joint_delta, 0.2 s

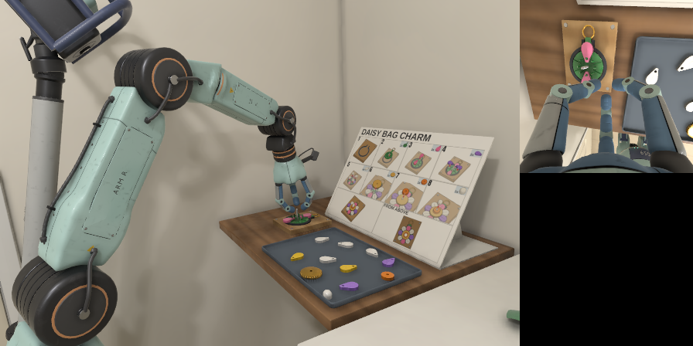R joints -21 12 89 -4 49 141, 542 194 84, 27 13 -95, -46 -85 -24, 20, tips 0 -18 146, 16 9 146, -16 9 146. Torso joints 64. Base. Camera 27 -596 390, 45 87 -22, 88 -47 -7

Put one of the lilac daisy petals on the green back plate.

R565411676509258413499t500500500i500500500m500500500 B500500500
